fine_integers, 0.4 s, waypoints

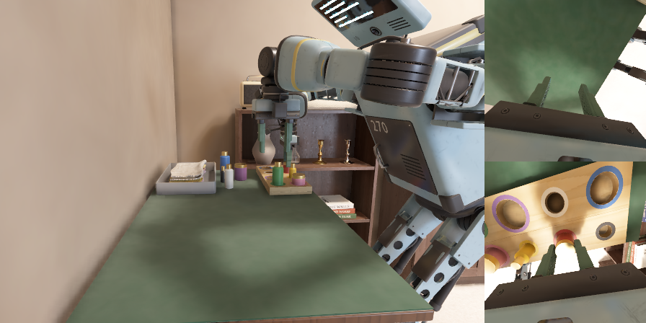R 355 -311 69, 0 0 -100, 0 -100 0, 35. L 498 153 212, 0 -1 -100, -99 -10 0, 55. Base. Camera 643 916 338, -8 -98 -21, -100 8 0
35522,-31123,6858,-31405,45,45,3474,49836,15271,21208,23266,-21027,25,5520,0,0,0

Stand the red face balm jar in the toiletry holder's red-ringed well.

35546,-31082,5791,-31437,67,59,3205,49844,15268,21264,23325,-21080,203,5520,29,-36,-2
